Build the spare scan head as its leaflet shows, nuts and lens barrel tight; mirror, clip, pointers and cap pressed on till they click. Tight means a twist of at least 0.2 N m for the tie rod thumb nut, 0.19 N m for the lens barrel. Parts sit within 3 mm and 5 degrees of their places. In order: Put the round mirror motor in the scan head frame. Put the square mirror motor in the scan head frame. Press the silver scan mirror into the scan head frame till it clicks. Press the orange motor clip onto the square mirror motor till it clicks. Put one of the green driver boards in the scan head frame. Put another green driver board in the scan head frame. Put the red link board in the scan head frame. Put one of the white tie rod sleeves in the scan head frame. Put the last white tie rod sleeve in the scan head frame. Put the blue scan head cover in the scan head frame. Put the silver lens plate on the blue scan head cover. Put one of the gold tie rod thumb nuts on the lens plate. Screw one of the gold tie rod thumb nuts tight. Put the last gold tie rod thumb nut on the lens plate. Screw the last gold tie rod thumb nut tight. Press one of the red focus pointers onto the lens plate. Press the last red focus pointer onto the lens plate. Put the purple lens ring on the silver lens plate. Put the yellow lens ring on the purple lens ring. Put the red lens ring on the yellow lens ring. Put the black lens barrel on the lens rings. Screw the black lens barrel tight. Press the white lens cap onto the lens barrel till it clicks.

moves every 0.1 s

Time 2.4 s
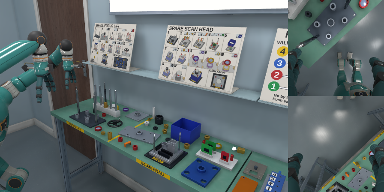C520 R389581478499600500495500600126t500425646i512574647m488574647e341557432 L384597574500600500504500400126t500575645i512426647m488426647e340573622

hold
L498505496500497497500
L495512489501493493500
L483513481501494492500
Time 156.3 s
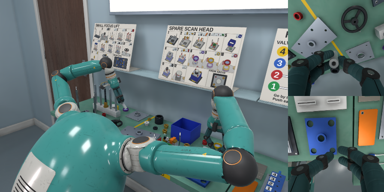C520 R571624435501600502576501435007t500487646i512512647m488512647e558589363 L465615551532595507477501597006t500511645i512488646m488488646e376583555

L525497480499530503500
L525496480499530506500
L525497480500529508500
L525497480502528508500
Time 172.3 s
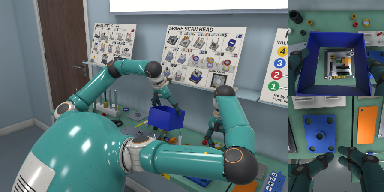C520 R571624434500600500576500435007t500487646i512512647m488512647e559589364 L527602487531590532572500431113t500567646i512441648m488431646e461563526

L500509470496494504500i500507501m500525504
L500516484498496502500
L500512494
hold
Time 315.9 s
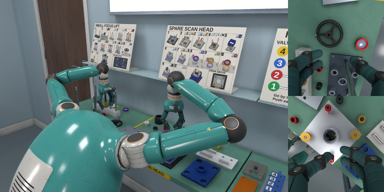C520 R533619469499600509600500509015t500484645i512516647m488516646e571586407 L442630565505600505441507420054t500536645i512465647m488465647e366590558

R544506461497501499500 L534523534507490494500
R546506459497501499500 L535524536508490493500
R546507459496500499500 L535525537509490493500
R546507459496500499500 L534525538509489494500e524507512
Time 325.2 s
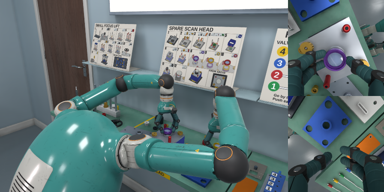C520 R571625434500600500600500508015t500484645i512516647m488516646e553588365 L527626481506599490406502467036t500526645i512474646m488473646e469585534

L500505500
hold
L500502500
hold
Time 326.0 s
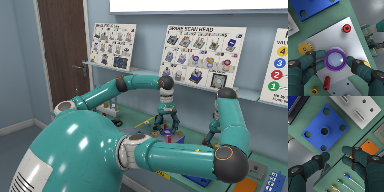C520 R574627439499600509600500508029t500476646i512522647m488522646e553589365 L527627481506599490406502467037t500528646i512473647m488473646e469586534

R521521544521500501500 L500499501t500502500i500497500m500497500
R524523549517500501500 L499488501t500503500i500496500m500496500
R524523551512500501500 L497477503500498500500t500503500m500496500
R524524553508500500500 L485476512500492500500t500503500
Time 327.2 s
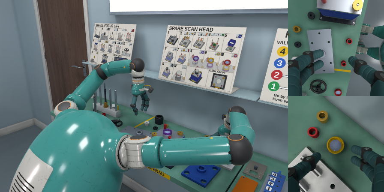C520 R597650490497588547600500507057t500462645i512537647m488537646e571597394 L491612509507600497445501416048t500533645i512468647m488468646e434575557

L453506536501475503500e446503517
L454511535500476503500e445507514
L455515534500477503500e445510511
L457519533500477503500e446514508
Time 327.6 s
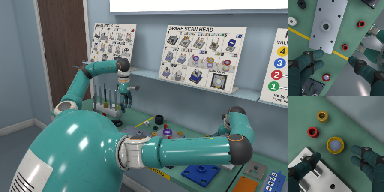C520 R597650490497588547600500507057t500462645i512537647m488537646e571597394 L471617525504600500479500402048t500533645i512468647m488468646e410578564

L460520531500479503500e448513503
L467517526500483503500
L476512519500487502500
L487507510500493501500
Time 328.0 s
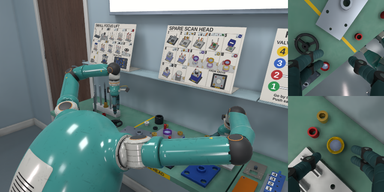C520 R597650490497588547600500507057t500462645i512537647m488537646e571597394 L457624536501600500505500400048t500533645i512468647m488468646e391583565

hold
R500500500 L500500500
L500500500500500500500
L500500500
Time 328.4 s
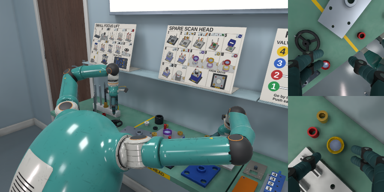C520 R597650490497588547600500507057t500462645i512537647m488537646e571597394 L456625537500600500507500400048t500533645i512468647m488468646e389583565

R500501501499500500500
R499505505492500500500
R498510510483499499500
R498513514477499498500
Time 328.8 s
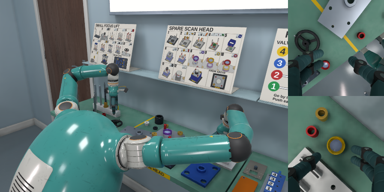C520 R597652492497593536600500508057t500462645i512537647m488537646e573598401 L456624537500600500507500400048t500533645i512468647m488468646e389583565

R498515515475500498500
R498514514477500498500
R498511511482500497500
R499505506489500498500
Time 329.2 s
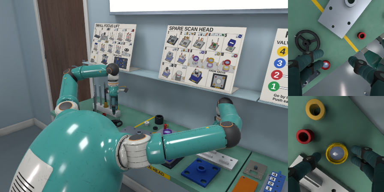C520 R596658497499600507600501508057t500462645i512537647m488537646e574600423 L456625537500600500507500400048t500533645i512468647m488468646e389583565

hold
R500500499
hold
Rt500504500i500496500m500496500
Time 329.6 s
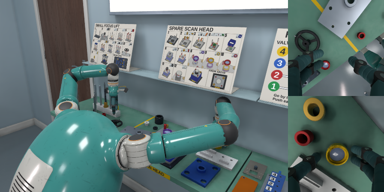C520 R596659497500600500600500508057t500462645i512537647m488537646e574600426 L456624537500600500507500400048t500533645i512468647m488468646e389583565

Rt500505500i500495500m500495500
Rt500505500i500495500
Rt500505500i500495500m500495500
Rt500505500i500495500m500495500
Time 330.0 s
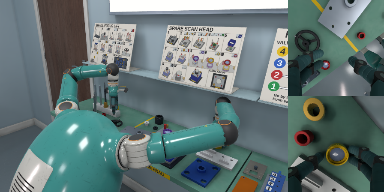C520 R596659497500600500600500508047t500468646i512532647m488532646e574600426 L456625537500600500507500400048t500533645i512468647m488468646e389583565

Rt500505500i500494500m500495500
Rt500505500i500494500m500495500
Rt500505500i500494500m500495500
Rt500500499i500500499m500495500
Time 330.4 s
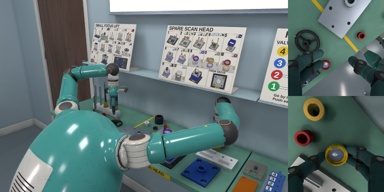C520 R596659497500600500600500508038t500472646i512527647m488527647e574600426 L456625537500600500507500400048t500533645i512468647m488468646e389583565

Rt500505498i500496498m500497499
Rt500510497i500492497m500494498
Rt500515496i500489497m500492497
hold
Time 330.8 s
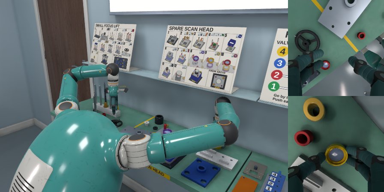C520 R596659497500600500600500508036t500473645i512526646m488526646e574600426 L456625537500600500507500400048t500533645i512468647m488468646e389583565

Rm500491498
hold
hold
R499497499504501500500
R498494497508503500500
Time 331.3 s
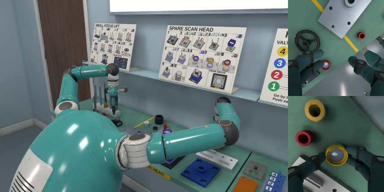C520 R596658497500600504600500507036t500473645i512526646m488526646e574600424 L456625537500600500507500400048t500533645i512468647m488468646e389583565

R496495493514504501500
R492497491518505501500
R481491491516503501500
R470481493511500501500
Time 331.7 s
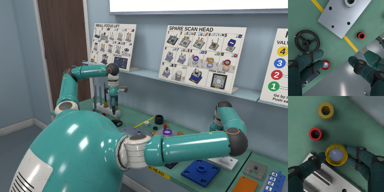C520 R590654494500597526600500502036t500473645i512526646m488526646e574599408 L456624537500600500507500400048t500533645i512468647m488468646e389583565

R462472495502496500500
R457467497495493500500e497485501
R455464498493492500500
R454463497492492500500
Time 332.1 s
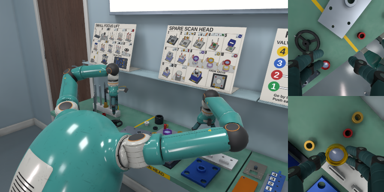C520 R572640492498598521599499511036t500473645i512526646m488526646e573593405 L456625537500600500507500400048t500533645i512468647m488468646e389583565

R453464497491492499500
R453464497492492499500
R452466495492492499500
R451469491493492499500e494482521
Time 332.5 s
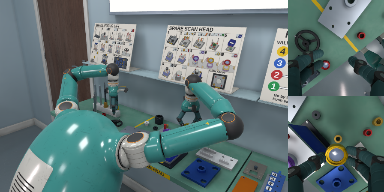C520 R554627491499599510598499522036t500473645i512526646m488526646e571587414 L456625537500600500507500400048t500533645i512468647m488468646e389583565

R450475485494493499500e493481515
R451481480495494499500e494485510
R457487479496495500500e495488506
R464494480497496500500e496491504
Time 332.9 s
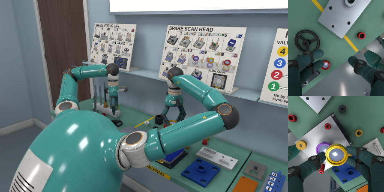C520 R532618482501600503595499531036t500473645i512526646m488526646e569580419 L456625537500600500507500400048t500533645i512468647m488468646e389583565

R476505486498497500500e498496502
R487513493
R495511497
hold
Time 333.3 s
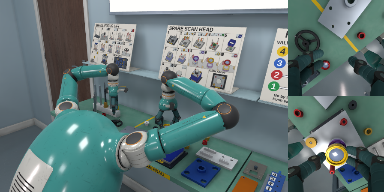C520 R526622479501600501594499533036t500473645i512526646m488526646e569580419 L456625537500600500507500400048t500533645i512468647m488468646e389583565

hold
hold
R500501501499500500500
R501503502
R501505502499500500500
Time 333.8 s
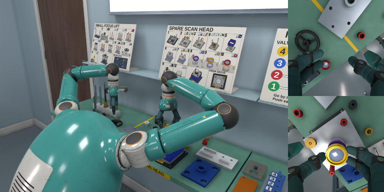C520 R527622479501600500594499533036t500473645i512526646m488526646e569580420 L456625537500600500507500400048t500533645i512468647m488468646e389583565

R501505502499500500500
R500505502
R500505501
R500505500
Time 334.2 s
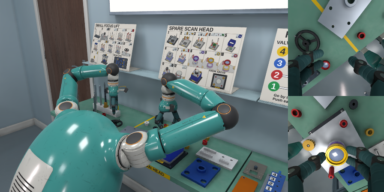C520 R527624480501600499594500533036t500473645i512526646m488526646e569581421 L456625537500600500507500400048t500533645i512468647m488468646e389583565

R500504500
R500503500
R500502500
hold
hold
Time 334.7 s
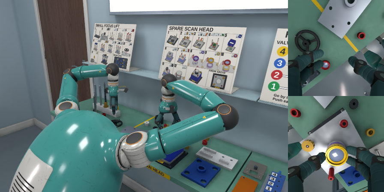C520 R527626480501600499594500533036t500473645i512526646m488526646e569581420 L456625537500600500507500400048t500533645i512468647m488468646e389583565

Rt500507499i500495500m500495499 L490506506500494503500t500505500i500495500m500495500
Rt500500499i500499500m500499500 L478513512499489506500
Rt500499500i500501500m500502500 L467523517498485508500
R500499500t500497500i500503500m500503500 L461531518498482509500
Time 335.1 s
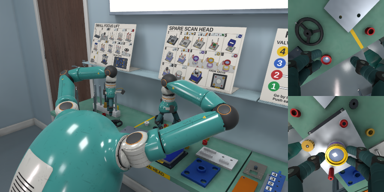C520 R527626480501600500594500533039t500471645i512527647m488527646e569581420 L447630541493600498521499402056t500537645i512464647m488464646e382586564

R500489499t500497500i500504500m500504500 L459536516497479509500
R502479496t500497500 L462538512497479508500
R511479482501499500500m500503500 L472535506498481505500
R522487469502499501500t500498500e501502454 L483529499499484502500
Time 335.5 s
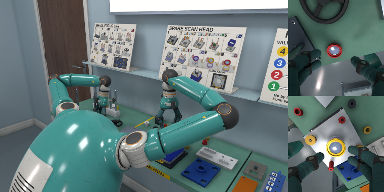C520 R529619477501600500594499534045t500468645i512531647m488531646e569580417 L432646546484598490549499413057t500538645i512464647m488463646e367591559

R535498464503502501500i500501500 L492516497500491501500
R544506466502506501500
R550511470501509501500
R552513473501511500500 L501500500
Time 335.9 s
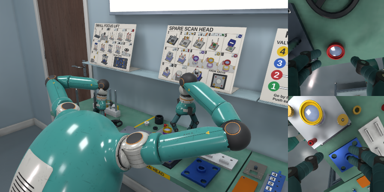C520 R546620462499600504596500527047t500467645i512532647m488532646e567586392 L430650546484598489556500417057t500538645i512464647m488463646e365592558

R552513472500512500500
R549512470500511499500
R541508463499509499500
R531504458497506499500
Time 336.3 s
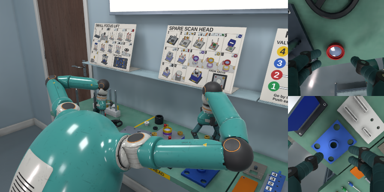C520 R566625448499600504599500511048t500467645i512532647m488532646e561590375 L430650546484598489556500417057t500538645i512464647m488463646e365592558

R519500461496503499500
R510498469496501499500
R504498482
hold
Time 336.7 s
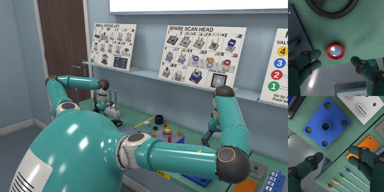C520 R571625435500600500600500508048t500467645i512532647m488532646e555590366 L430650546484598489556500417057t500538645i512464647m488463646e365592558

hold
hold
hold
L499511499
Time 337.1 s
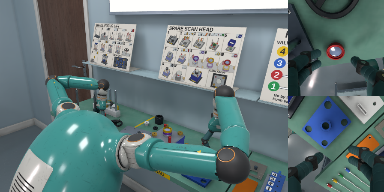C520 R571625435500600500600500508048t500467645i512532647m488532646e555590366 L430650546484598489556500417057t500538645i512464647m488463646e365592558

L497520498500499500500
L497520498
L498515499
L499508500
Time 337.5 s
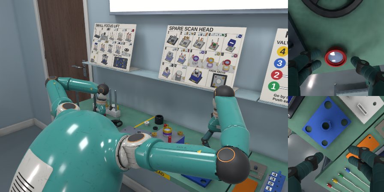C520 R571625435500600500600500508048t500467645i512532647m488532646e555590366 L429657545484598489557500418057t500538645i512464647m488463646e364593558

L500503500
Li500499500
hold
Lt500496500i500504500m500504500
Lt500495500i500505500m500505500
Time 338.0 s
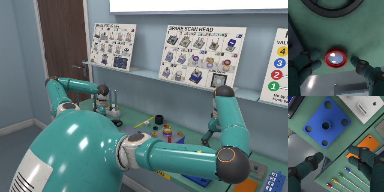C520 R571625435500600500600500508048t500467645i512532647m488532646e555590366 L429658545484598489557500418055t500536646i512464646m488465646e364593558

Lt500495500m500505500
Lt500495500m500505500
Lt500495500m500505500
Lt500495500m500505500
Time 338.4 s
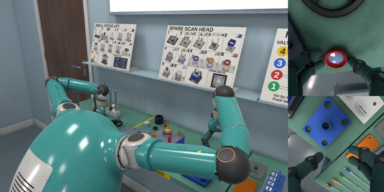C520 R571625435500600500600500508048t500467645i512532647m488532646e555590366 L429658545484598490557501418045t500530646i512464646m488471647e364593558

Lt500495500i500500501m500505500
Lt500495500m500505500
Lt500498499i500502500m500501499
Lt500494498i500506499m500505499
Lt500489497i500510499m500509498
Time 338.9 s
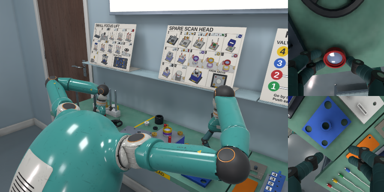C520 R571625435500600500600500508048t500467645i512532647m488532646e555590366 L429658545484598490557501418042t500527645i512464646m488472647e364593558

Lt500488496i500512498m500511497
Lt500488497m500513497
Lt500489497i500509499m500513497
hold
Lm500512497
hold
L501500499
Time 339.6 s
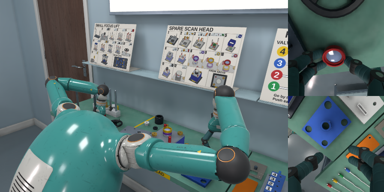C520 R571625435500600500600500508048t500467645i512532647m488532646e555590366 L429658545484598489557500418035t500523645i512469646m488475646e364593558

L505495497499498500500
L511489495499495500500
L522484490498491501500e523497512
Re502503500 L532482485496487503500e535495517
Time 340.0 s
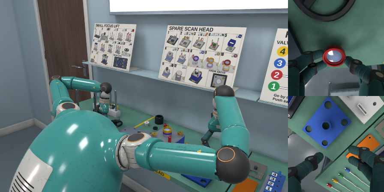C520 R571625435500600500600500508048t500467645i512532647m488532646e555590366 L436653542485598485565499424035t500524645i512469646m488475646e369593561

L542480480495482503500e545494518
L547479477494480502500
L548477475495480501500
L547477474495481501500
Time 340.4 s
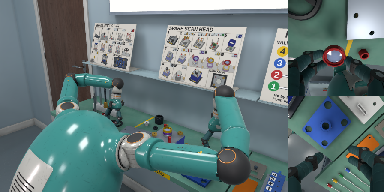C520 R571625435500600500600500508048t500467645i512532647m488532646e556591367 L455644531488596474584496445035t500524645i512469646m488475646e389590567

L547477472496482500500e543489504
L547477472497483499500e543487500
L546477472498484499500e543487497
L546478472498485499500e542486494
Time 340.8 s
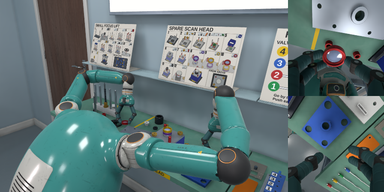C520 R571625435500600499600500508048t500467645i512532647m488532646e556591367 L476634518495594467594493468035t500524645i512469646m488475646e408585567

L546478471498484499500
L546478470499484498500
L546479469499483498500
L546480469498483498500e536482482
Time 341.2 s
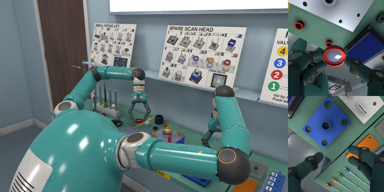C520 R571625435500600499600500508048t500467645i512532647m488532646e556591367 L493625507504594466599492488035t500524645i512469646m488475646e426579562

L546482469498482498500
L545482468499482497500
L545484467500482497500
L544485468500482497500
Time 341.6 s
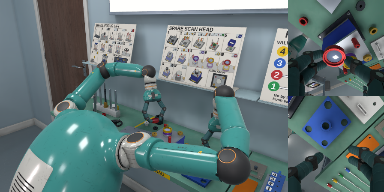C520 R571625435500600499600500508048t500467645i512532647m488532646e556591367 L516617491517593467598489518035t500524645i512469646m488475646e442571551

L538487471499483498500
L531492477499486498500
L521503485500491498500
L512512492500495498500e506498493
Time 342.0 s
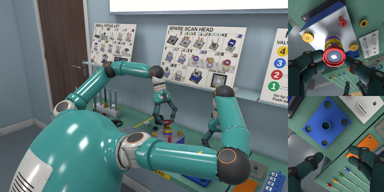C520 R571625435500600500600500508048t500467645i512532647m488532646e556591367 L527615482524592469593487534035t500524645i512469646m488475646e452567541

L505510497
hold
hold
hold
L503495505500500501500
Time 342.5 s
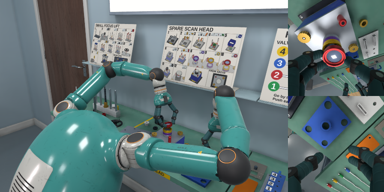C520 R571625435500600500600500508048t500467645i512532647m488532646e556591366 L528617482525592470592486536035t500524645i512469646m488475646e452567541

L508491511501500501500
L516490521503500502500
L523492530504499504500
L527500537504493505500
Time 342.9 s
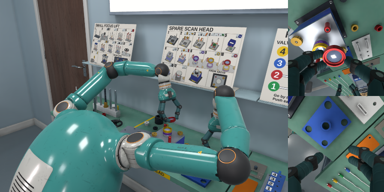C520 R571625435500600500600500508048t500467645i512532647m488532646e556591366 L533614488523593472593488536035t500524645i512469646m488475646e456568538

L526510537504485506500
L519520527504477505500
L511527516503473504500
L507532510502472503500
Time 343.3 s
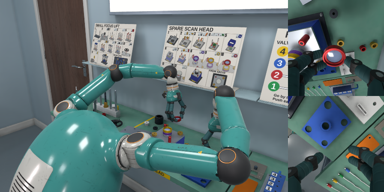C520 R572625435500600500600500508048t500467645i512532647m488532646e556591366 L543621502521596484578494562035t500524645i512469646m488475646e461571535

L507535511501473504500
L510540516500475504500
L513543521499479504500
L512540521499485503500
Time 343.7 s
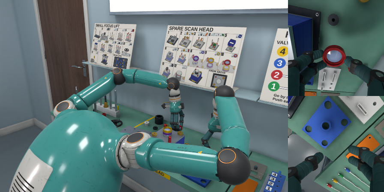C520 R571625435500600500600500508048t500467645i512532647m488532646e556591366 L547638509519598491551498586035t500524645i512469646m488475646e465576534

L510533517499491502500e511518499
L506527510499495501500e508513499
L503523504
L501514502
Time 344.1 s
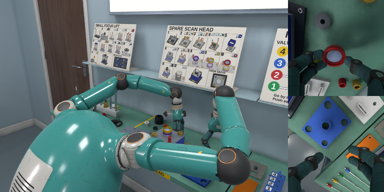C520 R571625435500600500600500508048t500467645i512532647m488532646e556591366 L550651514517598491543500590035t500524645i512469646m488475646e468583534

L500504501500500500500
L500500500
hold
hold
L500502500
